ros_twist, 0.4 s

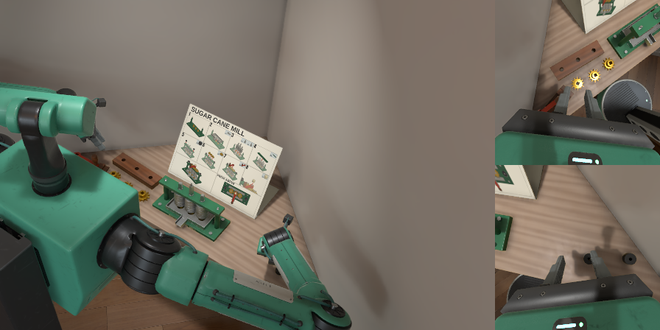R 530 -352 77, 40 15 -90, 35 -94 0, 51. L 515 367 172, 29 -30 -91, -71 -71 0, 29. Base. Camera -395 -699 1443, 63 33 -71, 54 -84 8

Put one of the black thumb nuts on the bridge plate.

right_twist: {linear: {x: -0.004, y: -0.058, z: -0.065}, angular: {x: 0.01, y: -0.01, z: -0.20}}
right_gripper: {position: 0.051}
left_twist: {linear: {x: 0.000, y: -0.001, z: 0.000}, angular: {x: 0.00, y: 0.00, z: 0.00}}
left_gripper: {position: 0.029}
cmd_vel: {linear: {x: 0.000, y: 0.000}, angular: {z: 0.000}}
